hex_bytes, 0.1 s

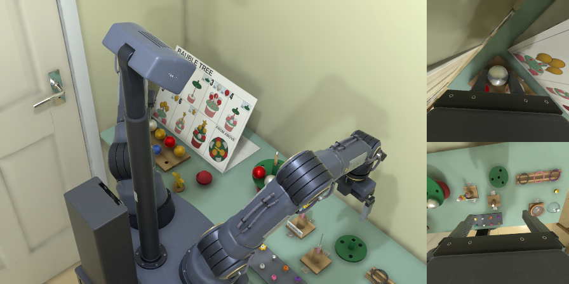R 387 1217 999, 0 100 0, 64 0 -77, 110. L -251 1458 1617, 0 100 0, 99 0 -15, 43. Base. Camera 1497, 1 70 71, 100 -2 0

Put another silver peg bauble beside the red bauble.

8008008008008008000007FE8037D47FA80A800B20800800800
